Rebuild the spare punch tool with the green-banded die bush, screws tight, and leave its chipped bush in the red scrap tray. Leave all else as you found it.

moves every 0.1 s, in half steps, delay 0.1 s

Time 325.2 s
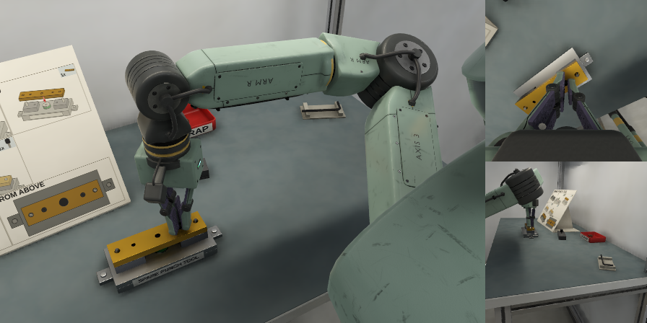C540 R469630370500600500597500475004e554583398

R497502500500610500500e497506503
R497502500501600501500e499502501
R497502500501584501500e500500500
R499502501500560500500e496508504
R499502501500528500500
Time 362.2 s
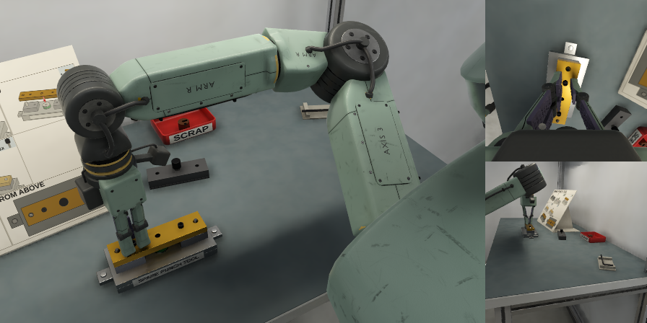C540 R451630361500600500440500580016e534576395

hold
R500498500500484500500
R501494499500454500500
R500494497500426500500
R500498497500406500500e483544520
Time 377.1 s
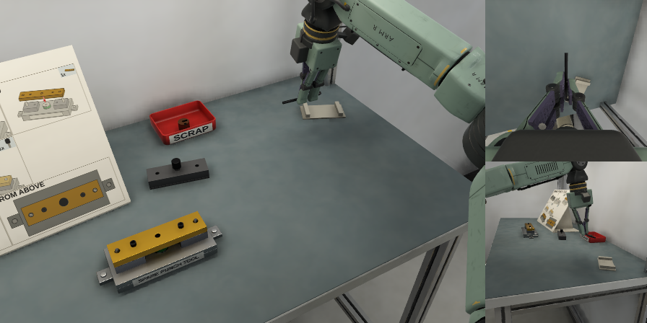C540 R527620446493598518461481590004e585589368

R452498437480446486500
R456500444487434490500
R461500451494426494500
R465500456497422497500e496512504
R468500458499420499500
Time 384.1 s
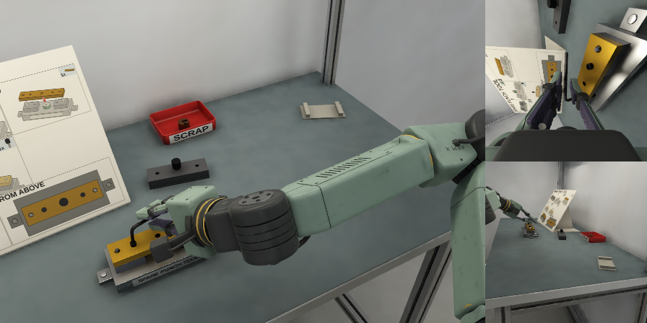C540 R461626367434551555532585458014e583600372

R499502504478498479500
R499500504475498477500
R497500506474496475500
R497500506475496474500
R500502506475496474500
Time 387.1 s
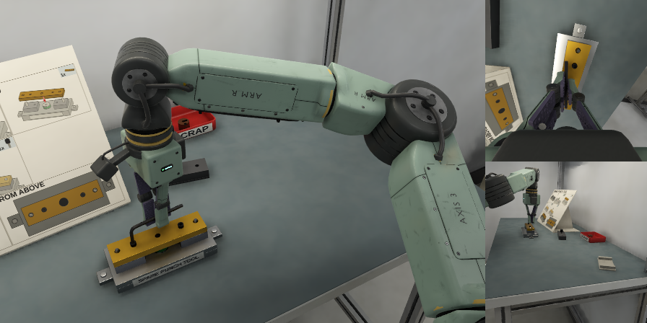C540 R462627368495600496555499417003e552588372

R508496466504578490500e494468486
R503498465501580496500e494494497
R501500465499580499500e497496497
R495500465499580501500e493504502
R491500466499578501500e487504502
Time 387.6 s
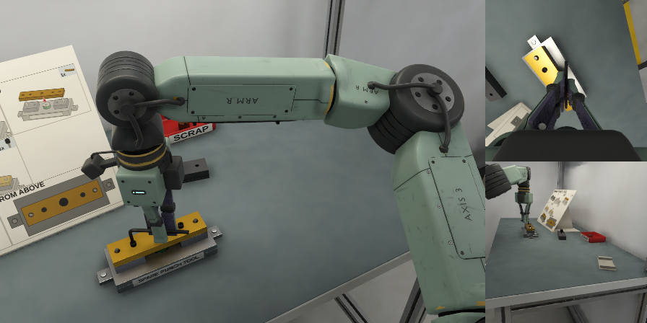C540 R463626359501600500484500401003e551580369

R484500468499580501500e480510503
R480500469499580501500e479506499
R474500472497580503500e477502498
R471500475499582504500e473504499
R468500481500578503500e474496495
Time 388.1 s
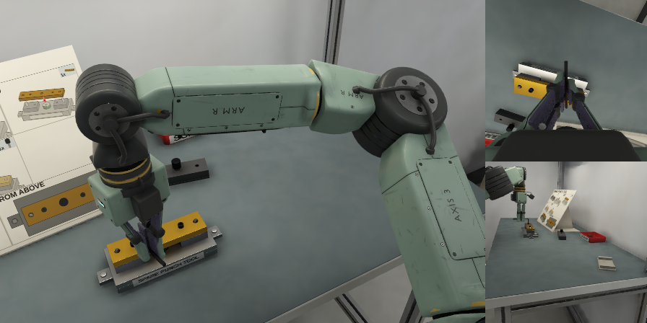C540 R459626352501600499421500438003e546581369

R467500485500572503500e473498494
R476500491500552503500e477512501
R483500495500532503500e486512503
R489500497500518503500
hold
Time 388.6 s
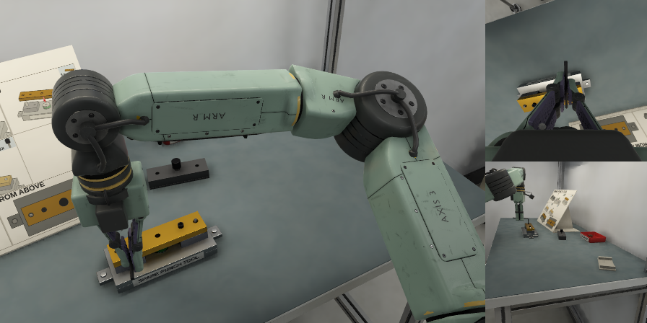C540 R454626349501600499402501480004e540582369

hold
R499500499499494501500
R503500500499484501500
R504500501499480501500
R507500501500480500500
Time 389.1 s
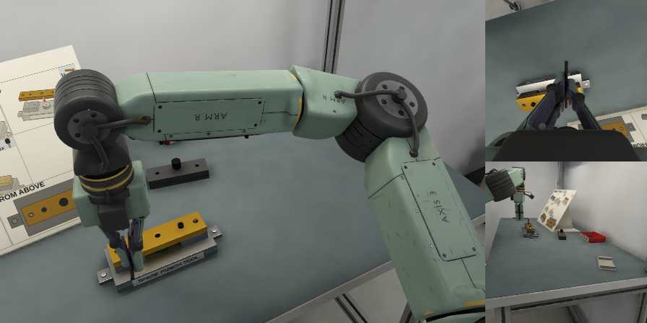C540 R454626349500600499404499473003e541583369

R504500501500486500500
hold
R500498500
R500496500
R500490500500498500500
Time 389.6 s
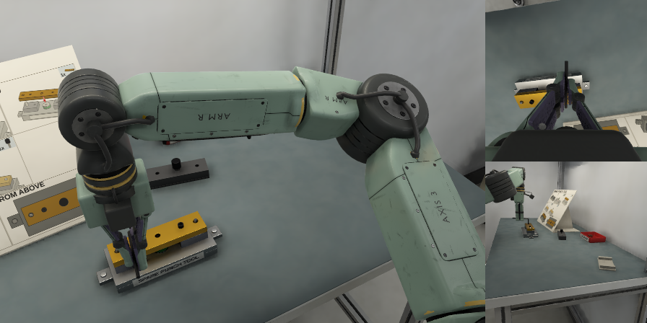C540 R455625349500600499405500467003e541584369

R499484501500492500500
R500484508500468500500
R502488516500442500500
R502496524500418500500
R502500530500402500500
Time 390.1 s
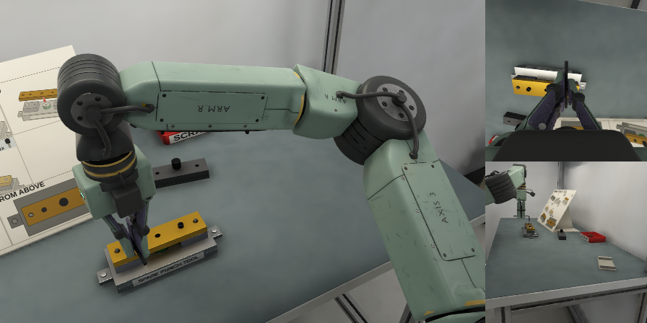C540 R455622352500600499420499440003e541585370

R502502532501392499500e500514506
R501500531501390499500e501506501
R502500530500390500500e504500501
R502502532500390500500e507500501
R502500532500390500500e506504503
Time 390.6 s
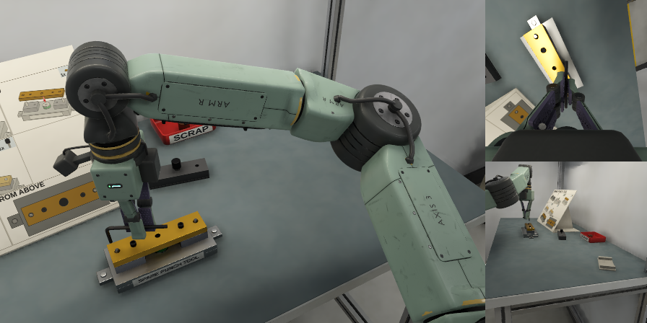C540 R456622361500600500521499402003e541589371

R504500531500390500500e506498500
R502500532500388500500e504502501
R502500532500390500500e506496500
R501500531500392500500e506496500
R501500531501390501500e503506503
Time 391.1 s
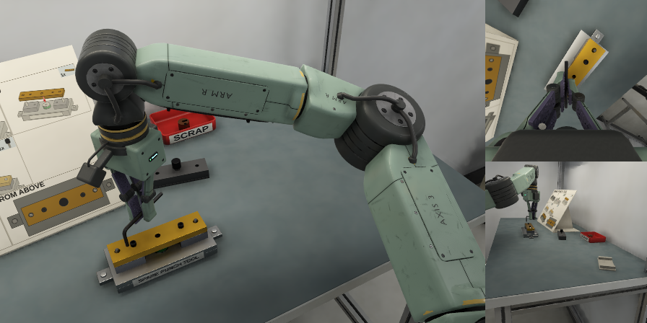C540 R457622370500600500595500468003e542589372

R502502532500388500500e503498500
R504502531500390500500e501502501
R502500530500394500500e500508503
R502500527500402500500e501494499
R500500520501432499500e503490497
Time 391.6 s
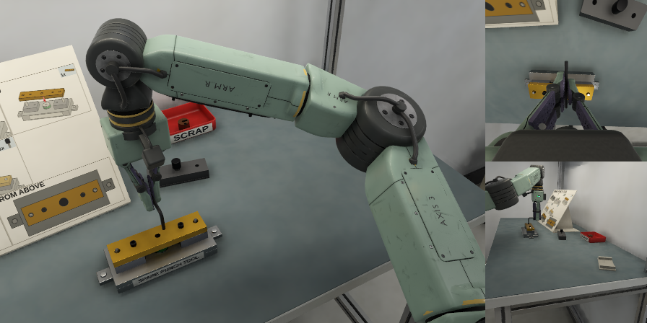C540 R457623378500600500583500555003e543590372

R500500511501460501500e500498500
R500500503500482500500
R501500501
hold
R500500500500500500500
hold
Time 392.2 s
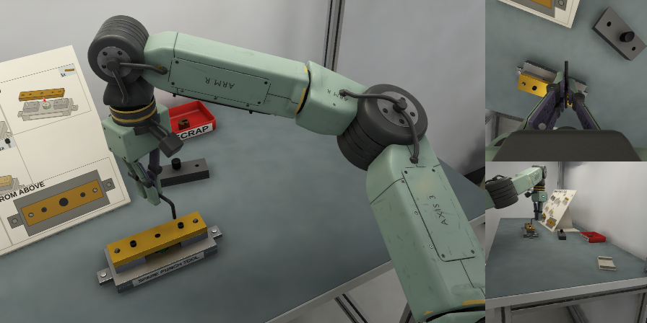C540 R457623380500600500565500576003e543589372

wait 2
R501500499
R503502497
R507504496501500499500
R510506493503498497500
R508508494
R506508497501500499500
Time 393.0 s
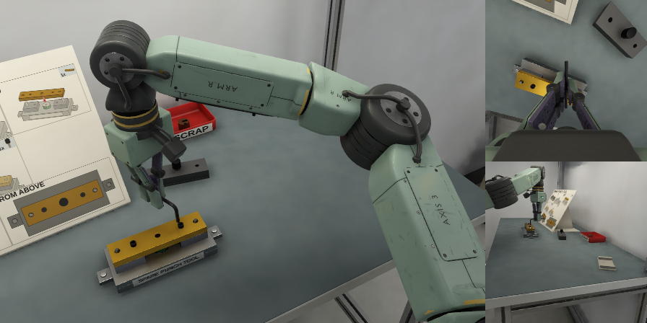C540 R459624379501600501565498576003e544589372

R503508497
R501508499
R500506500
R500504500
R500502500
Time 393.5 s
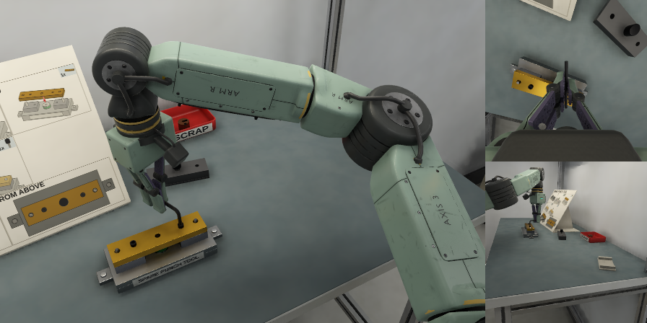C540 R459626378502600502565498576003e545590372

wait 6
R503502503500508500500
R506502506501520501500
R513502512501540501500
R520502517500558500500
R527502515500568500500
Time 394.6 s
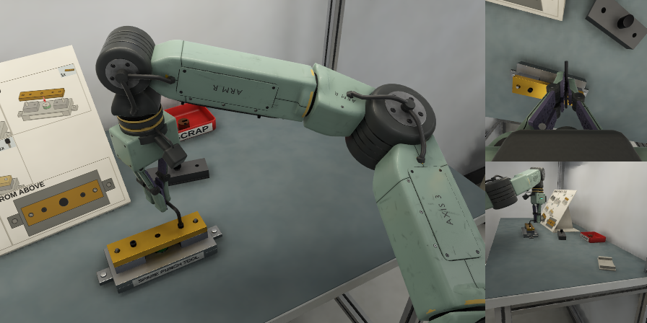C540 R461626380502600501580498560003e548589372

R530502512500574500500
R531502508500576500500
R533502504501578499500
R532502498501576499500
R534502494501576499500
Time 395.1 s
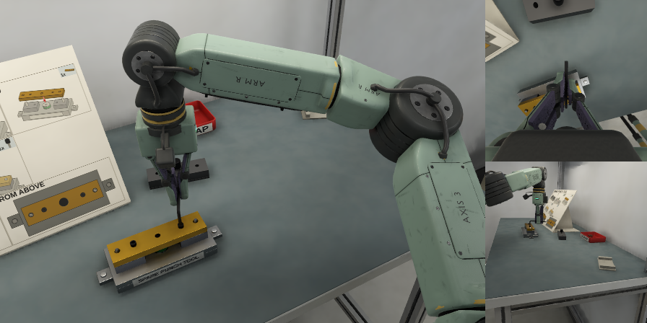C540 R469626383502600500600498501003e555586372

R531502488499576499500
R528502485499574499500
R525502480500576500500e530492495
R523502475500576500500e528498497
R519502474499574499500e523500497
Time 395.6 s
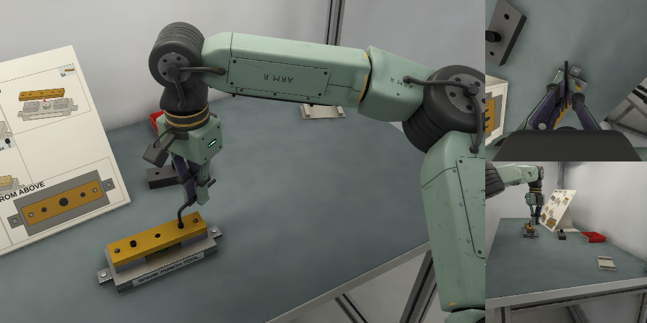C540 R477626380501600499575498434003e564581369

R515502470499576499500e516506501
R511502469499576499500e516498498
R506502467500576500500e510504501
R502502466500576500500e507500498
R496502466499576501500e503502500
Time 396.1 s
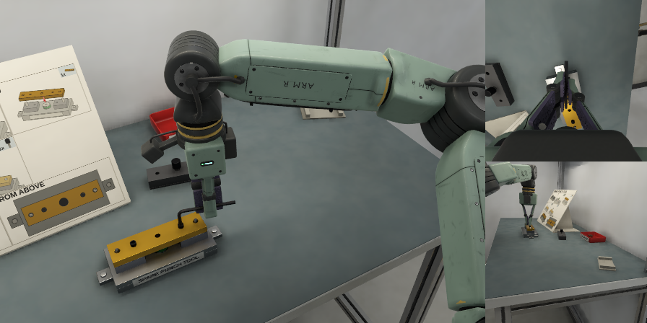C540 R481626372500600499514498401003e570581369

R492502468499576501500e496502502
R488502469497576500500e490506504
R482502472497576500500e483502503
R478502474500576500500e479504505
R474502475500578500500e476502505
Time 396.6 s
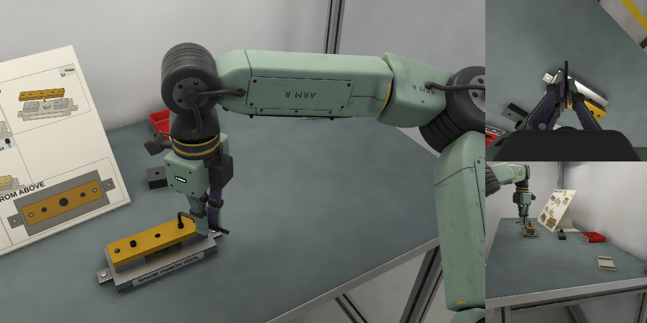C540 R479626363499600498445498416003e569581369

R473502479499578501500e475506506
R470500485500576503500e473506505
R469500489500576503500e469506504
R467500494499572501500e469506504
R470500496500564503500e474494498
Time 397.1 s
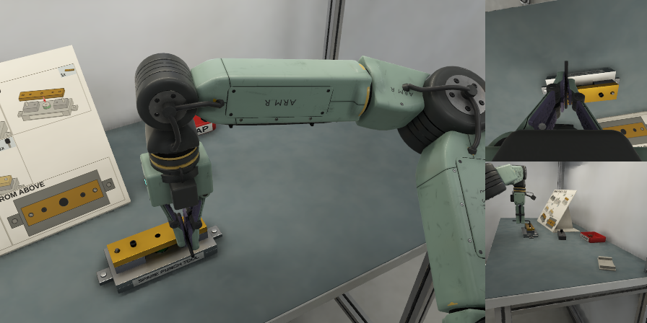C540 R472626358498600499403498475003e561582370

R479500499501546501500e484496499
R487500502501526501500e489506503
R493500502501512501500
hold
hold
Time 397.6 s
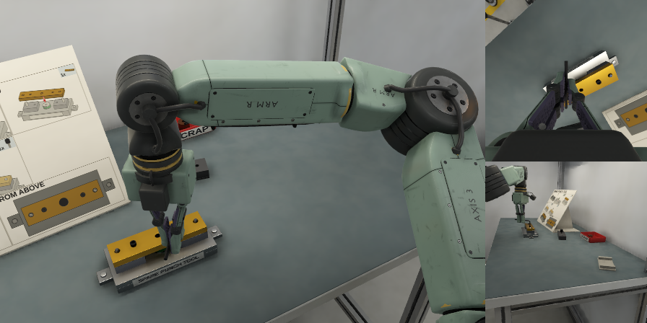C540 R468626358498600500401498511003e556582370

R500500500501494501500
R506500500501486501500
R507500501500482500500
R507500501500482500500
R503500500500488500500
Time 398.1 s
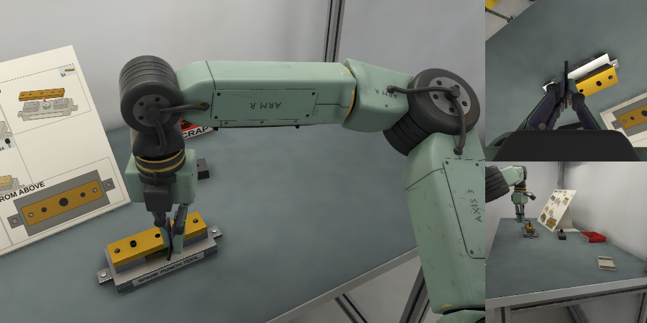C540 R469626358498600500400498502003e558583371

hold
R500500500
R500496500
R500490500
R500486500500496500500
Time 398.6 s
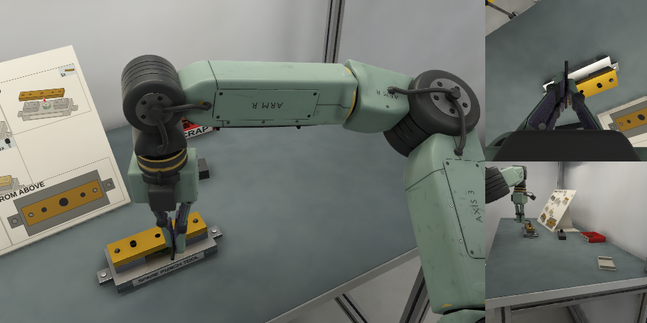C540 R469626358498600500400498498003e558583371

R503486506500484500500
R506486511500468500500
R512492520500442500500
R518496528500416500500
R519500532499404499500e510526510
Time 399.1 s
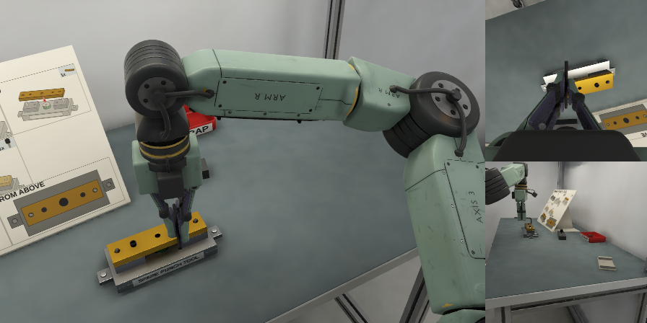C540 R471622361498600499406497465003e559587372

R519502535500398500500e514516505
R519502535501398499500e518498498
R521502536501394499500e517502500
R521500533500396500500e518498498
R521500533500398500500e517500500
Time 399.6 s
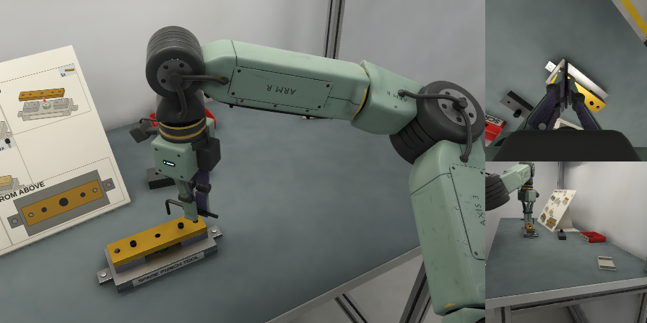C540 R476622369499600498466498406003e562589373

R519500532500404500500e515490495
R516502529500414500500e511500500
R512502522501436499500e506508503
R506502511501464499500e504498498
R502500504500484500500e504490496
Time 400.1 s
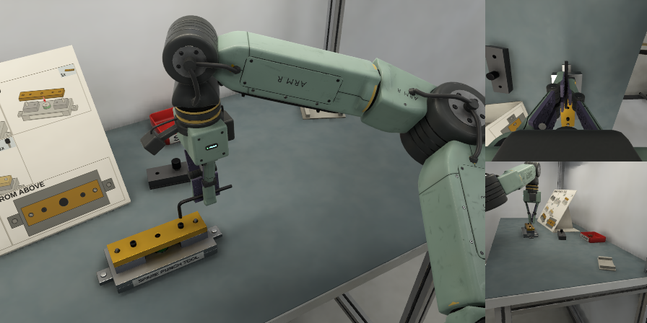C540 R481623377501600498546498411003e566589373

hold
hold
hold
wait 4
R497502497
R494506494500500497500
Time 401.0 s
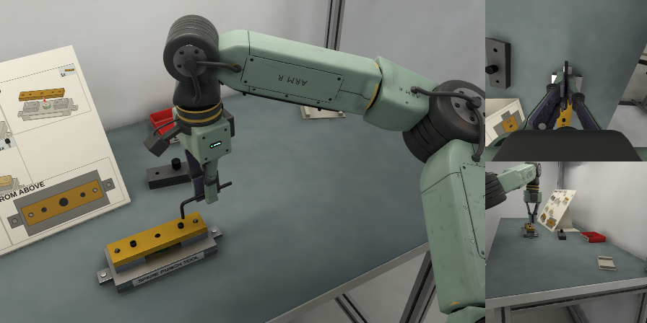C540 R481623378501600498552498414003e566588372

R494508494498498496500
R496508496
R497508497
R499508499
R500508500
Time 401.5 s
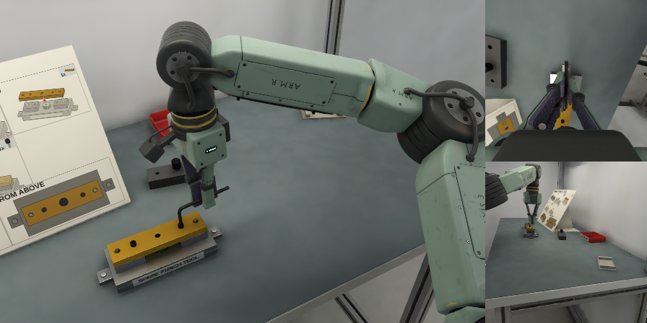C540 R480625377503600497552496415003e565589372

hold
R500504500
hold
hold
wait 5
R503502497500508500500
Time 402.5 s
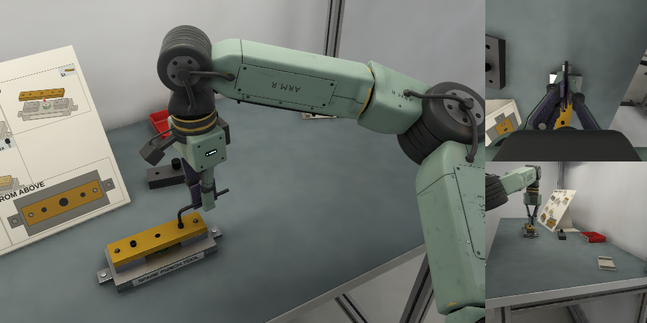C540 R480626377502600497552496415003e565589373

R504502493500520500500
R507502484501540499500
R507502476500558497500
R506502470499568499500
R505502466499576501500
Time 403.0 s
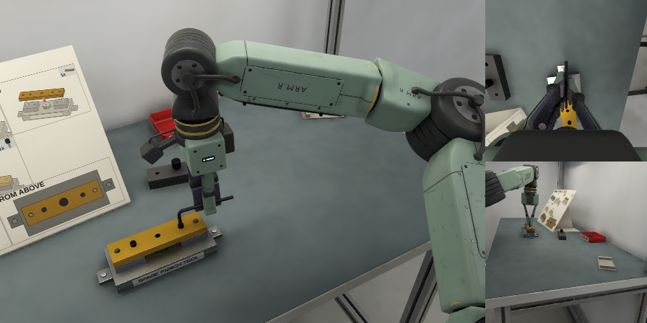C540 R481626374502600497527497404003e567586371

R498502465499578501500
R494502463497580500500e501492496
R488502466497580500500e494500500
R484502468499578501500e490508504
R478502468499582501500e486502503
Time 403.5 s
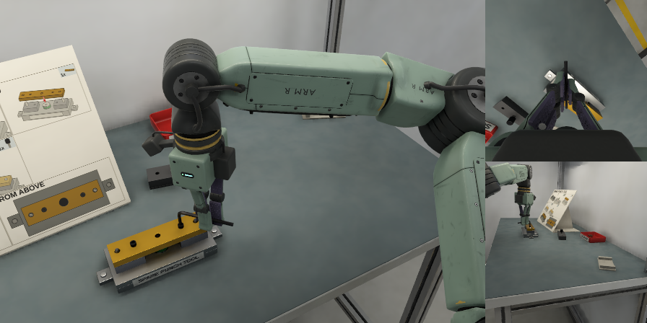C540 R480626365500600497453497412004e568582369

R474502469499582501500e482510507
R471502475500580503500e480502503
R467502480499580504500e476506505
R466502484499578504500e476500502
R464502488500572503500e475498501
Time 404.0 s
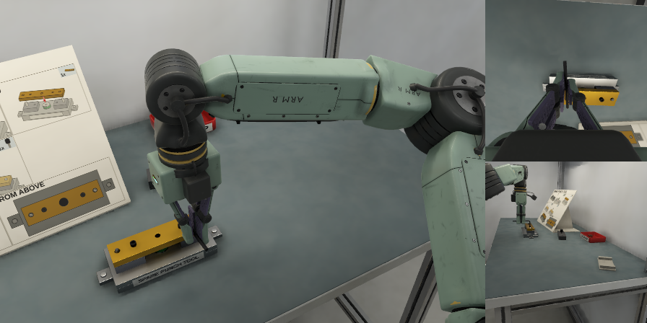C540 R475626359499600498409498458005e564583370

R469504492500554503500e477506503
R477504495502534504500e485512505
R483504498
hold
hold
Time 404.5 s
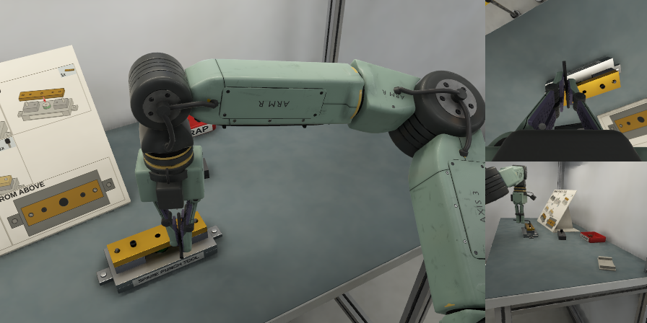C540 R471626358498600499400498494006e559584371

R489502497500506503500
hold
hold
R484502499500514503500
R480502498500524503500
R473502499500538503500
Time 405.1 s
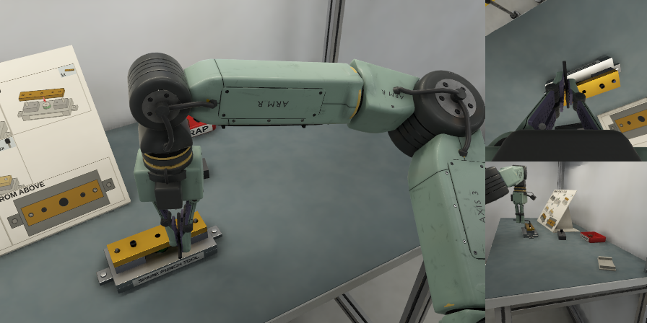C540 R471626358498600499400498497005e559583370

R468502502502550504500e482496499
R470502502502546504500e480510506
R476502502502530504500e486512506
R480504503502518504500
hold
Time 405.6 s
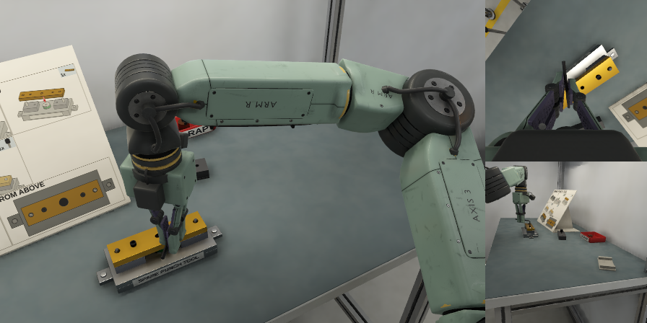C540 R467626358498600500404498527006e555584371

hold
R487504502500500503500
R490504502500494503500
R497504500500484503500
R501502499500474503500
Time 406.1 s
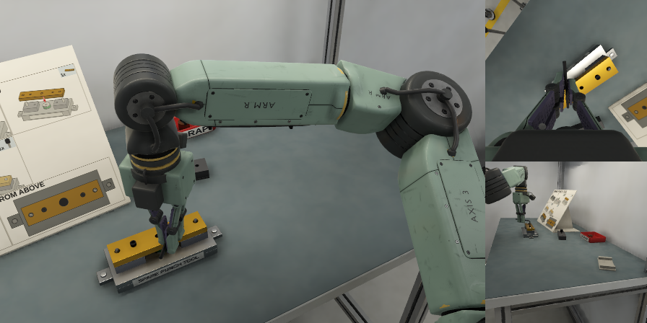C540 R467626358498600500403498524005e555584371

R504502498500476503500
R504502498499482501500
hold
hold
R500500500
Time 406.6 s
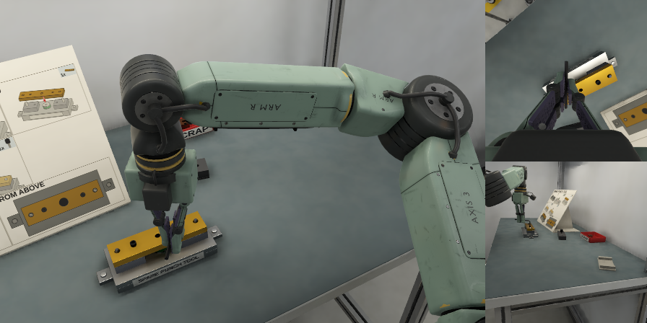C540 R468626358497600500400497508003e557586372

R500498500
R500490500500498500500
R499484499500494500500
R494484503500476500500
R489488509500452500500
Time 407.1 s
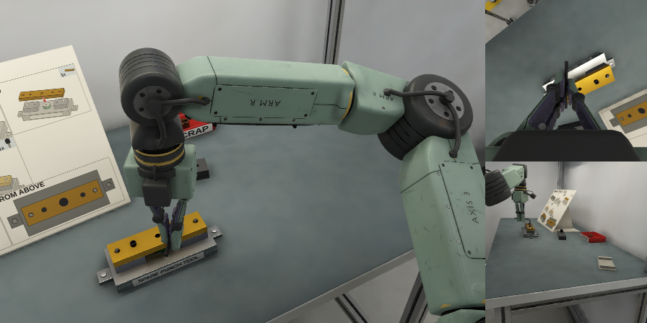C540 R468624358496600499400496504003e556585372

R482494513500424500500
R479498516500406500500e470518505
R478500517500396500500e472508501
R478500517500392500500e472508501
R475502518500392500500e473498496
